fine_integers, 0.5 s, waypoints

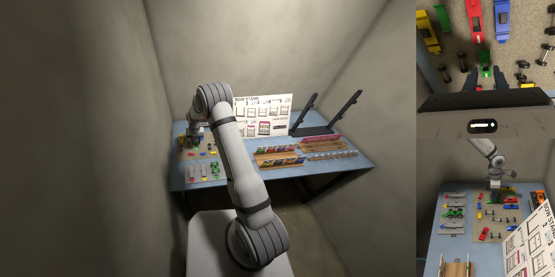R 623 196 846, -1 0 -100, 4 -100 0, 32. Base. Head -3 48. Camera 3 146 1563, 67 -3 -74, -5 -100 0
62310,19591,84568,31379,696,-217,3211,0,0,0,-518,8311

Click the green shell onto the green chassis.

62351,19600,82068,31383,561,-214,3211,-4,0,0,-516,8308
